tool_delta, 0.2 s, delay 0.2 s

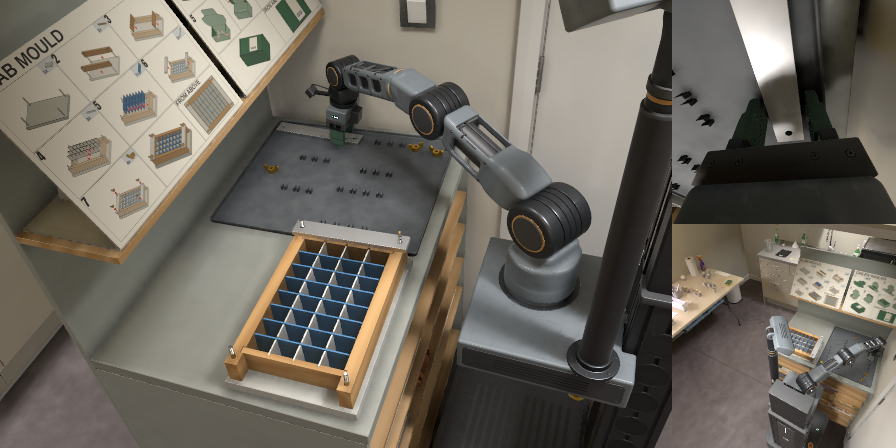R -83 947 1405, -13 99 6, 41 0 91, 49. Base. Camera 968, -7 67 74, 99 10 0

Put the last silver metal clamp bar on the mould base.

R500500500500500500479
